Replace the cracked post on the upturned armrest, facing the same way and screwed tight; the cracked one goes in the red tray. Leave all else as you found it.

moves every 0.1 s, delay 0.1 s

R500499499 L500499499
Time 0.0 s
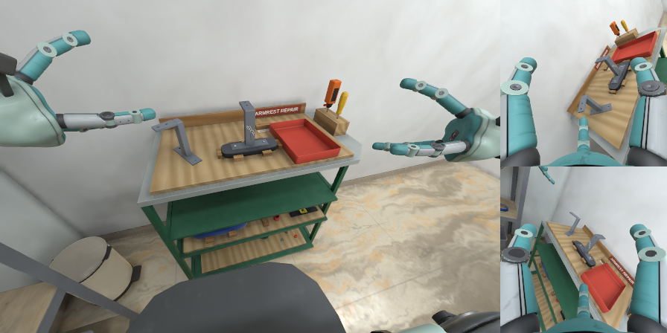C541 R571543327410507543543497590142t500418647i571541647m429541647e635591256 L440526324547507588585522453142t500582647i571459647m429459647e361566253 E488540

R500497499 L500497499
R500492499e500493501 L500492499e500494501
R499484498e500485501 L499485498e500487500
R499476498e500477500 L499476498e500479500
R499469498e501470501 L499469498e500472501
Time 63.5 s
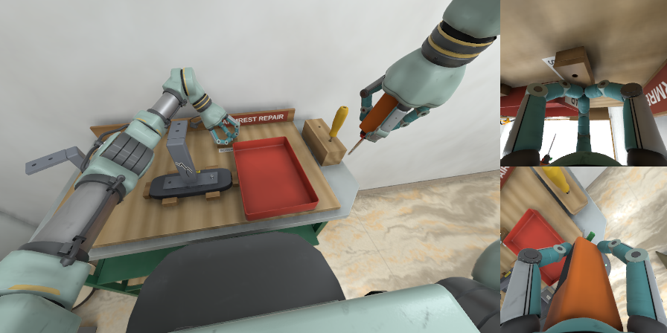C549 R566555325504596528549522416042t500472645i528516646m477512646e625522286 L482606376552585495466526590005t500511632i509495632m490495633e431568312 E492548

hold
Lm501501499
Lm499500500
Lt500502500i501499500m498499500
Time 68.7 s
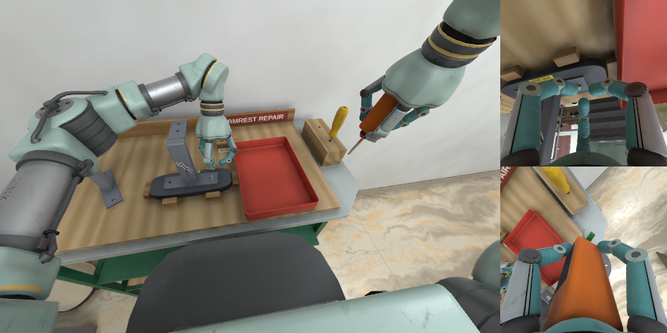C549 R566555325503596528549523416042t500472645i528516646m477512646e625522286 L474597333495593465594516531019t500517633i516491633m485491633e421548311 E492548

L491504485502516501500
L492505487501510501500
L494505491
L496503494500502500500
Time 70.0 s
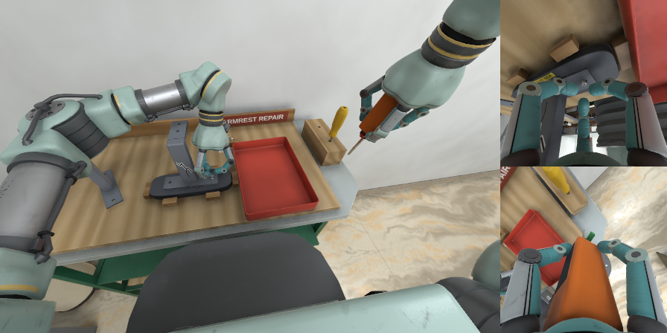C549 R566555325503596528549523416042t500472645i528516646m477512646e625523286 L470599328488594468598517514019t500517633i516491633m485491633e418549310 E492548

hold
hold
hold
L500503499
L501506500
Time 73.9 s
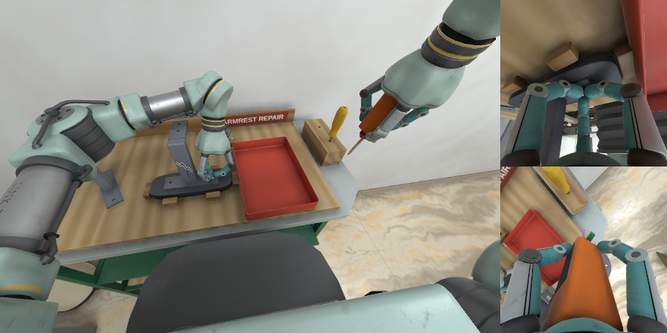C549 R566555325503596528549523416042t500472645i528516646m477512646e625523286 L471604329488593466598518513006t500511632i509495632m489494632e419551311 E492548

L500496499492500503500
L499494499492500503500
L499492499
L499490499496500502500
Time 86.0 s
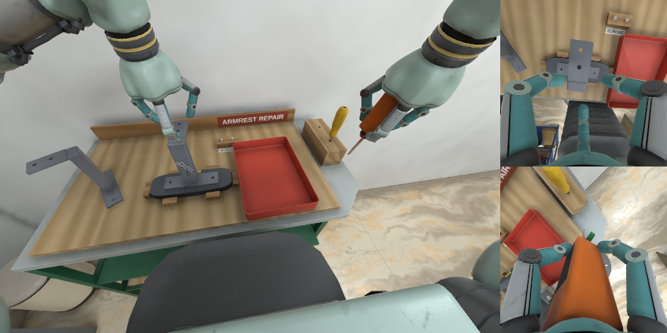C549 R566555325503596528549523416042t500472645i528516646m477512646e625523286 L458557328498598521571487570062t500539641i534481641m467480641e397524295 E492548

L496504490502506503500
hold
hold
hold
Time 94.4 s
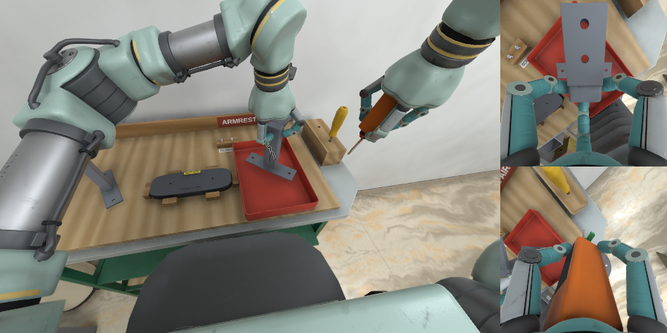C549 R565555325503596528549523416042t500472645i528516646m477512646e625523286 L513572335511598519599490496028t500532634i524485632m494496632e439530312 E492548

L498523499e499520504
L499516499e501516503
L499510498e501511502
L499506498
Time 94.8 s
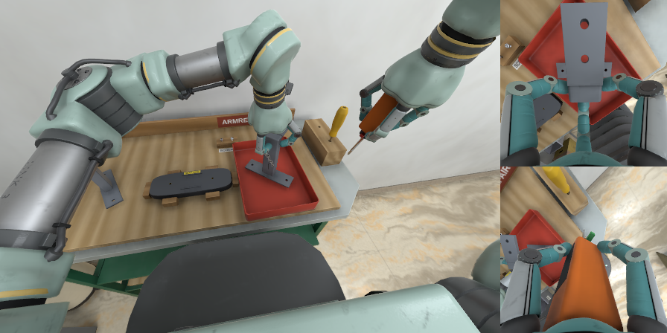C549 R565555325503596528549523416042t500472645i528516646m477512646e625522286 L513579335511598519599490496028t500532634i523485632m494496632e439536313 E492548

Li489508493
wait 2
Lt500496499i494504497m504502497
Lt500499500i499500500m501500500
Lt500501501i501499500m499499500
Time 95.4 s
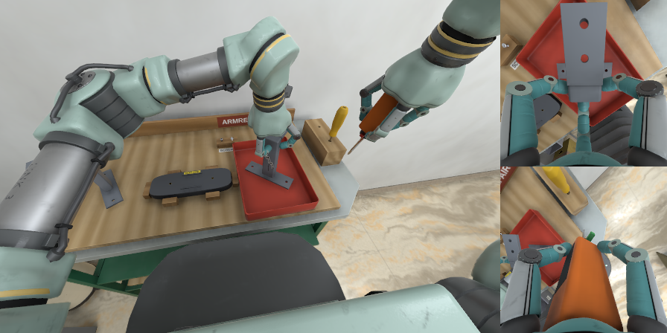C549 R565555325503596528549523416042t500472645i528516646m477512646e625522286 L513580335511598519599490496028t500532634i524485632m494496632e438538313 E492548

Lt500503503i503498500m497498500
Lt500503505i504498502m496498500
Lt500507508i508496507m489494500
Lt500507509i507497508m481489501
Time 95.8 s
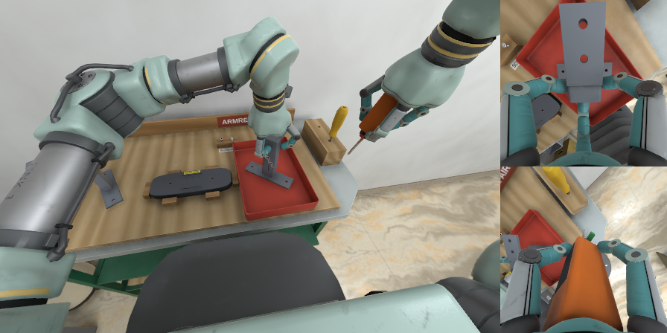C549 R565555325503596528549523416042t500472645i528516646m477512646e625523286 L513581335511598519599490496035t500535638i527483633m491494632e438538313 E492548

Lt500503503i504499504m479488506
Lt500499498m484491506
Lt500496494
Lt500498496
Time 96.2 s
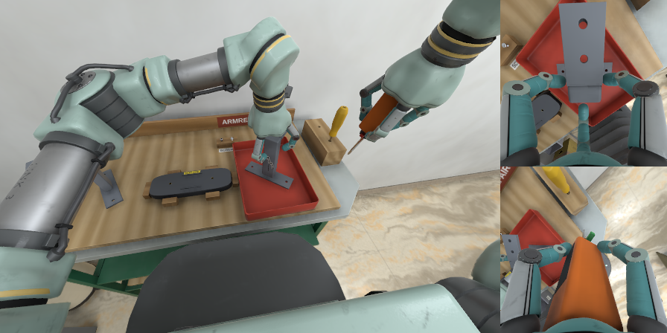C549 R565555325503596528549523416042t500472645i528516646m477512646e625522286 L513581335511598519599490496057t500539642i532481639m470483637e438538313 E492548

Lt500499498
hold
hold
hold
L499492499
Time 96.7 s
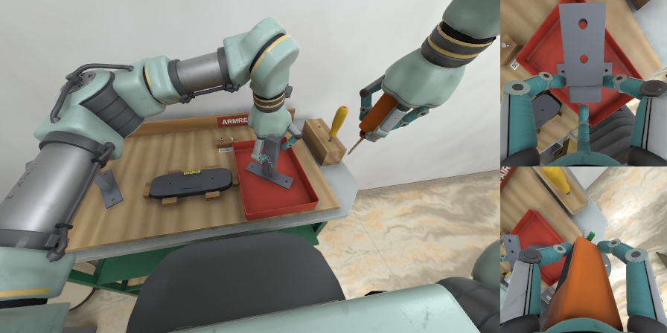C549 R565555325503596528549523416042t500472645i528516646m477512646e625522286 L513580335511598519599490496057t500537639i532481638m469482638e438538313 E492548

L499483499
L499472499
L499465498
L500467498
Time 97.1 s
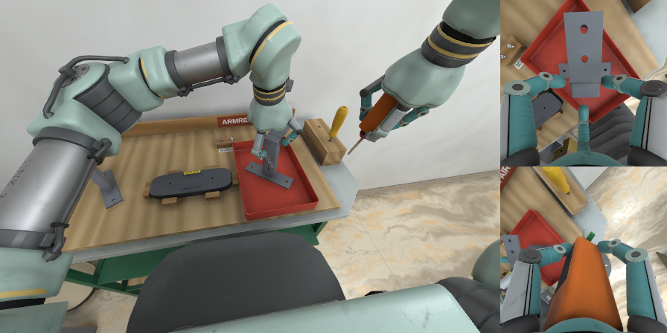C549 R565555325503596528549523416042t500472645i528516646m477512646e625522286 L513576335511598519599490496057t500537639i532481638m469482638e439535313 E492548

L499473498
L499483498
hold
hold
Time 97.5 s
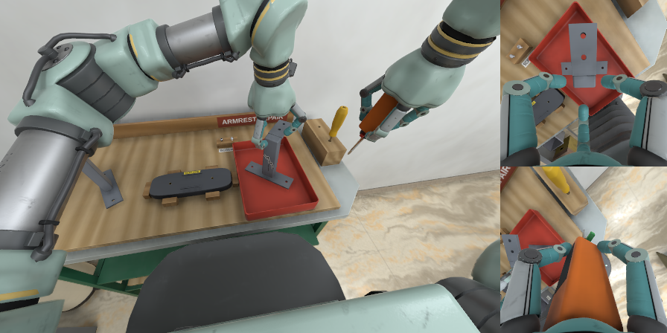C549 R565555325503596528549523416042t500472645i528516646m477512646e625522286 L513568335511598519599490496057t500537639i532481638m469482638e439529311 E492548

hold
hold
L497498498499497500500t500502502i502499502m498499503
L494497498499494500500
L487496497497488499500
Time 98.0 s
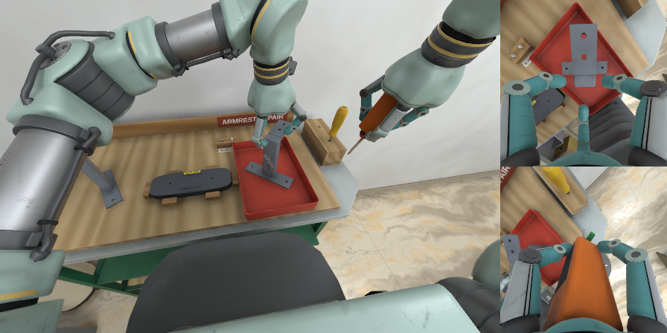C549 R565555325503596528549523416042t500472645i528516646m477512646e625522286 L513568335511598519599490497060t500538640i533481639m467481640e440528311 E492548

L479495497497483499500
L472494496495479498500
L466494495495476498500e478504499
L463494495495475499500
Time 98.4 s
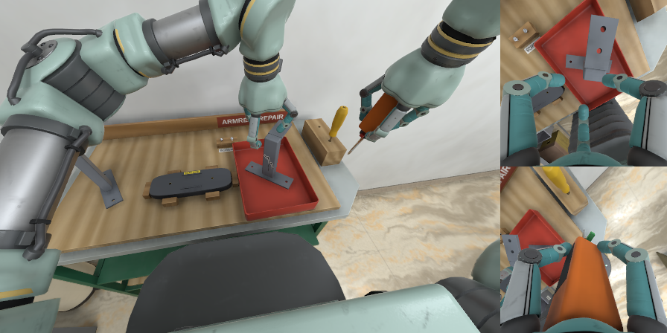C549 R565555325503596528549523416042t500472645i528516646m477512646e625522286 L507566335509598517598489515062t500539641i534480640m467480641e436528311 E492548

L461495494495475499500
L460495494495475499500
L460495494495475499500
L459496494495474500500
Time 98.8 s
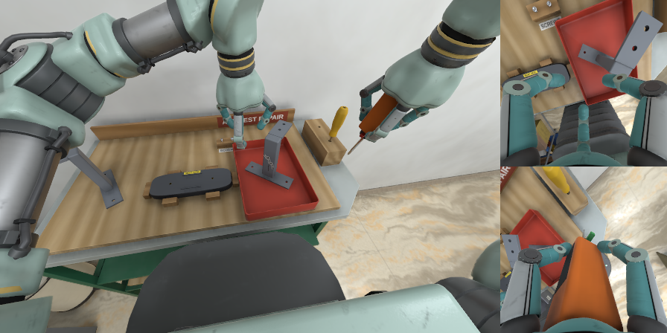C549 R566555325503596528549523416042t500472645i528516646m477512646e625523286 L495565333506599513591489541062t500539641i534480640m467480641e428529309 E492548

L459497495496474500500
L459497495496474500500
L459497495496474500500
L459498495496475501500e472505491
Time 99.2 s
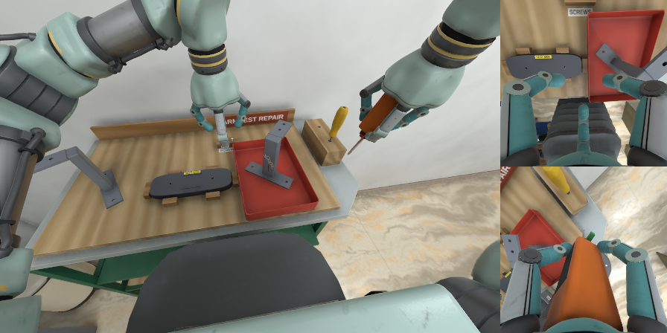C549 R566555325503596528549523416042t500472645i528516646m477512646e625523286 L483565332503599510576491565062t500539641i534480640m467480641e418529307 E492548

L459498495496474501500
L459499495497475501500
L459499495497474501500
L459499495497474502500
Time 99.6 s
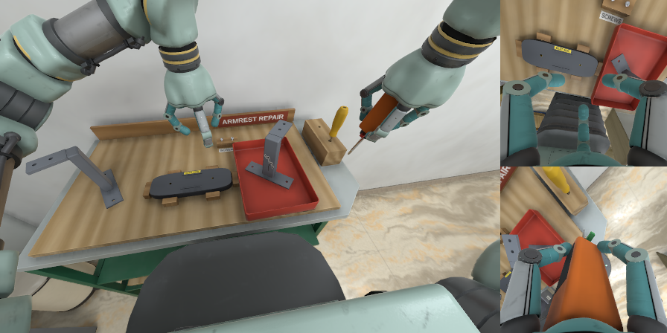C549 R566555325503596528549523416042t500472645i528516646m477512646e625523286 L470564331500600507555494583062t500539641i534480640m467480641e409530304 E492548

L459499495497474502500e474495485
L460499496497474502500e474495484
L460499496498475502500
L459500496498475502500
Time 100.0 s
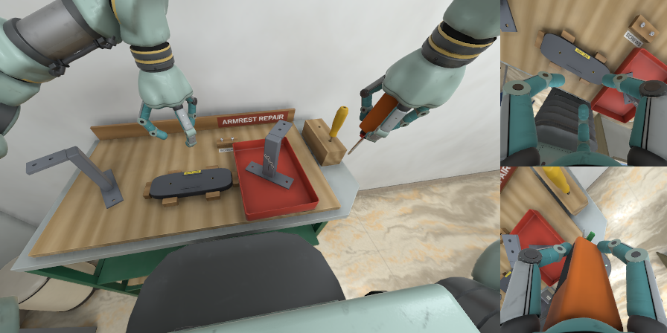C549 R566555325503596528549523416042t500472645i528516646m477512646e625523286 L458564330497600503530498595062t500539641i534480640m467480641e401529299 E492548

L459500496498474502500e476495482
L459500496498474503500e477493481
L459500496498474503500e479494482
L459500497499475503500e480495482
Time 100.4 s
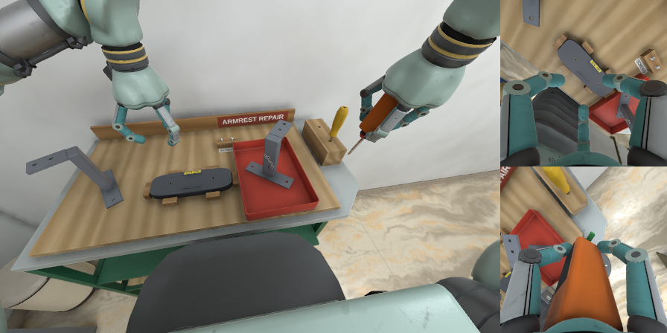C549 R566555325503596528549523416042t500472645i528516646m477512646e625523286 L445565329494600500503500600062t500539641i534480640m467480641e393528294 E492548

L459500497499474503500e480494481
L459499497499474503500
L459499497499474504500
L459499497499475504500
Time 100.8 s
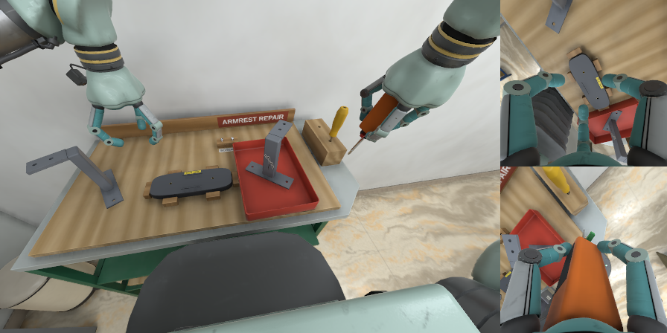C549 R566555325503596528549523416042t500472645i528516646m477512646e625523286 L433565328492600496475502597062t500539641i534480640m467480641e386526287 E492548

L459499497500475505500e486492482
L459499497500474505500e487492482
L459498497500474505500
L459498497500474505500
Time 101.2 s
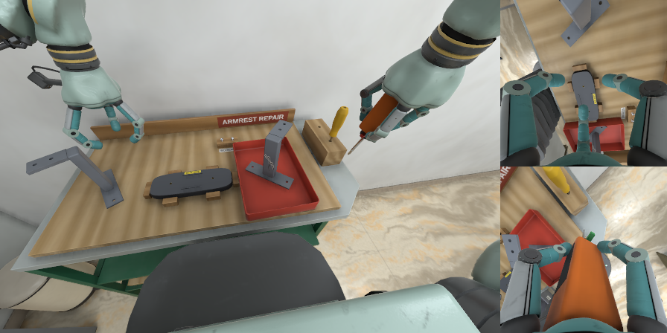C549 R566555325503596528549523416042t500472645i528516646m477512646e626523286 L420565327489599493450500586062t500539641i534480640m467480641e381524281 E492548

L459498497500475505500e490492484
L459498497501475505500
L460499497501475505500
L461499497501475506500
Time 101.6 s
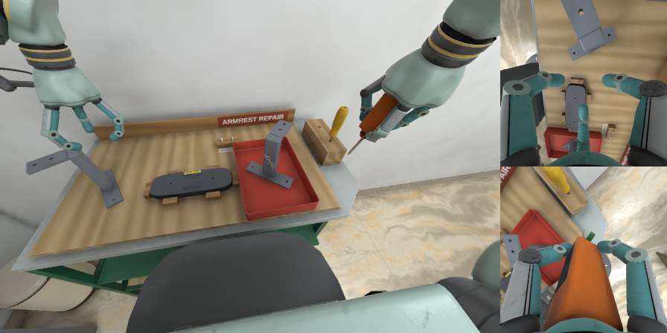C549 R566555325504596528549523416042t500472645i528516646m477512646e626523286 L407565327486598490428497570062t500539641i534480640m467480641e378522276 E492548

L463500497501475506500e496493490
L467501498501476506500
L472501498501479505500
L480502498501483504500
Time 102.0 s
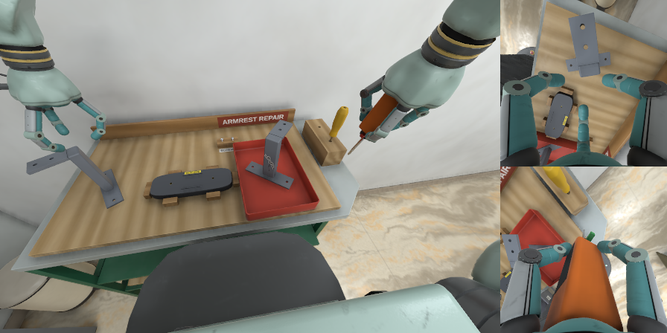C549 R566555325504596528549523416042t500472645i528516646m477512646e626523286 L396565326483598486413492548062t500539641i534480640m467480641e375520272 E492548

L487502498501488504500
L494502498
hold
L500500499500499500500
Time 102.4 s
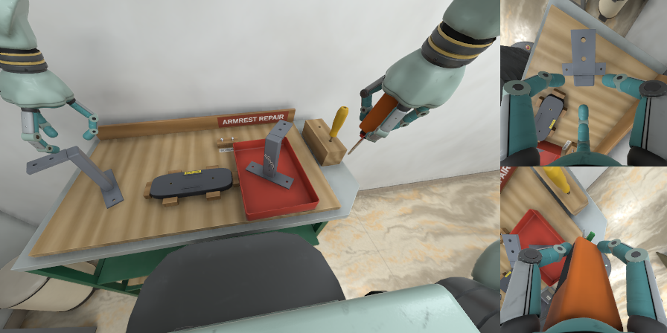C549 R566555325504596528549523416042t500472645i528516646m477512646e626523286 L392566326482597485408488536062t500539641i534480640m467480641e375520271 E492548

L500499499
hold
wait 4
L501499498
hold
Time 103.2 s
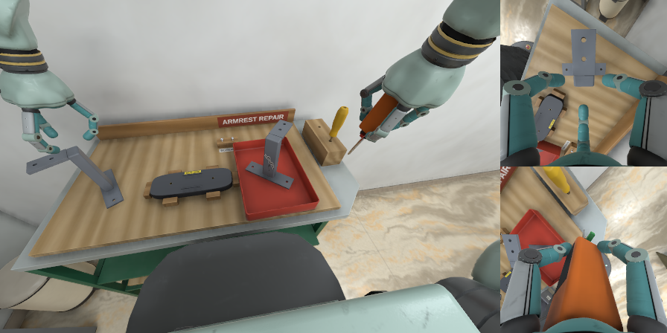C549 R566555325504596528549523416042t500472645i528516646m477512646e626523286 L392566326482597485407488536062t500539641i534480640m467480641e375520271 E492548

hold
hold
L499505499500499500500
L499512499
L498521499
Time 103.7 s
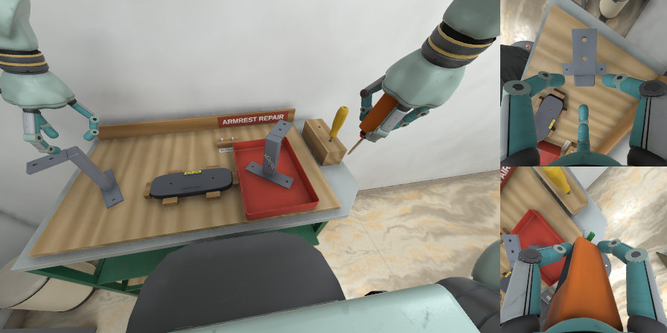C549 R566555325504596528549523416042t500472645i528516646m477512646e626523286 L392567326482597484407488536062t500539641i534480640m467480641e375521271 E492548

L499527499
L499530499
L500529499
L500524498
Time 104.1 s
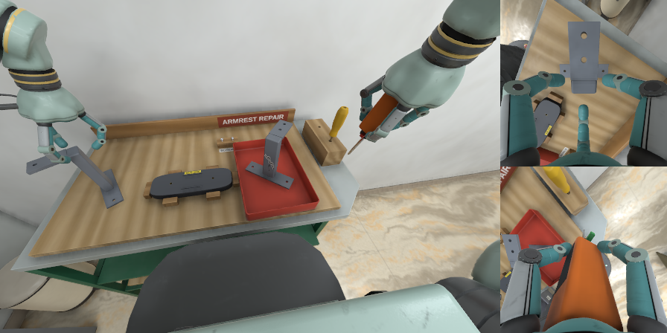C549 R566555325504596528549523416042t500472645i528516646m477512646e626523286 L392575326482597484407488535062t500539641i534480640m467480641e373526272 E492548

L500518498
hold
L500504499
hold
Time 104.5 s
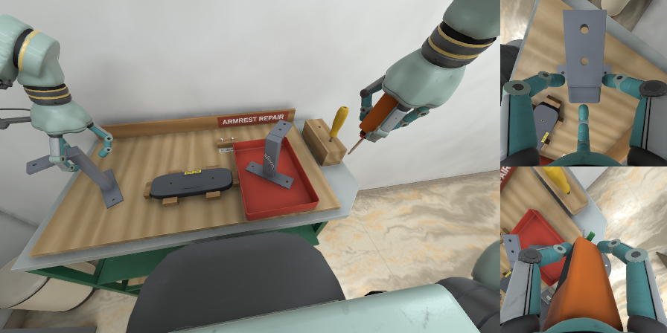C549 R566555325504596528549523416042t500472645i528516646m477512646e626523286 L392581326482597484407488535062t500539641i534480640m467480641e372530272 E492548

hold
L500499499
hold
Lt500498498i496502495m503502495
Lt500494494i495503494m504502494
Lt500494493m504502494
Lt500496495i496502496m504502495
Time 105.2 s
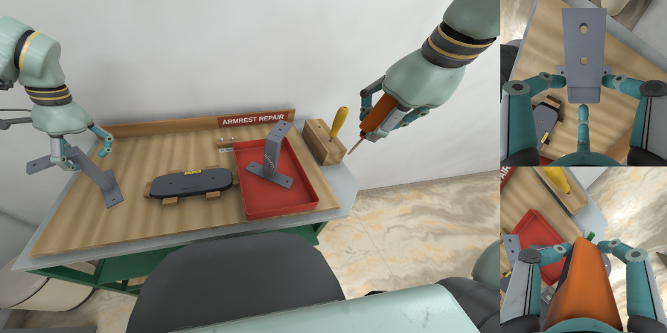C549 R566555325504596528549523416042t500472645i528516646m477512646e626523286 L392581326482597484407488535055t500537639i531482637m469482637e371531272 E492548

Li496502497m504503497
Li496502498m504503498
Lt500499499i497502499m503502499
Lt500498499i496503500m505503500
